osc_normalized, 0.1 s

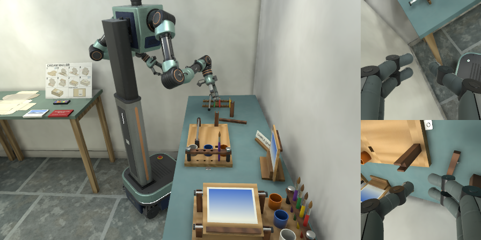R 251 -450 165, -14 -55 -83, 74 49 -45, 20, tips 0 -19 145, 12 18 146, -12 18 147. L 283 153 192, 44 -57 -70, -90 -27 -34, 22, tips 0 20 146, 12 -19 147, -12 -19 146. Base. Camera -733 -1390 767, 53 70 -48, 78 -63 -6

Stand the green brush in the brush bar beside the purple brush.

[0.106, 0.099, 0.003, 0.044, -0.135, -0.146, 0.69, 0.000, 0.000, 0.000, 0.000, 0.000, 0.000, 0.000, 0.000, 0.000, 0.000, 0.000, 0.000, 0.000, 0.000, 0.000, 0.66, 0.000, 0.000, 0.000, 0.000, 0.000, 0.000, 0.000, 0.000, 0.000, 0.000, 0.000, 0.000]
